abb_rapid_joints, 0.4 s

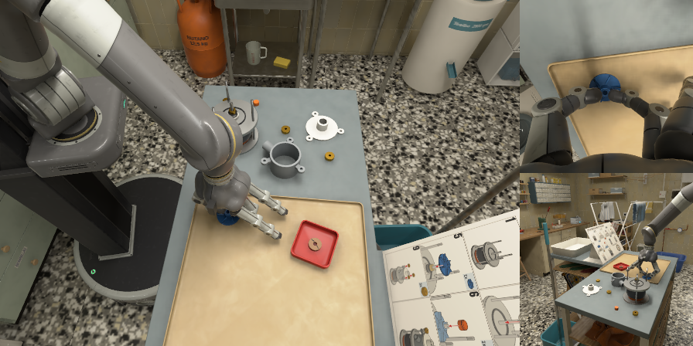R joints 43 19 8 117 -17 51 -23, 433 -275 880, 0 0 -100, 92 -40 0, 9, tips 0 -19 158, 30 125 157, 0 13 160, -30 124 157. Torso joints 676. Camera 476 -603 1563, 6 53 -85, 99 -14 -2
MoveAbsJ [43.4,19.2,8.0,117.4,-17.0,50.6,-22.7], vmax, fine, tool0;
g_MoveTo 9.2;
Set_thumb [0.0,-19.3,158.1];
Set_index [30.3,124.5,157.0];
Set_middle [0.0,13.1,160.1];
Set_ring [-30.3,124.2,157.3];
Set_torso [676.3];

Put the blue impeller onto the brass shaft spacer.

MoveAbsJ [43.4,16.7,8.1,116.5,-17.6,54.7,-24.3], vmax, fine, tool0;
g_MoveTo 0.0;
Set_thumb [0.0,-12.4,154.8];
Set_index [30.3,111.2,167.6];
Set_middle [0.0,2.1,154.8];
Set_ring [-30.3,111.0,167.9];
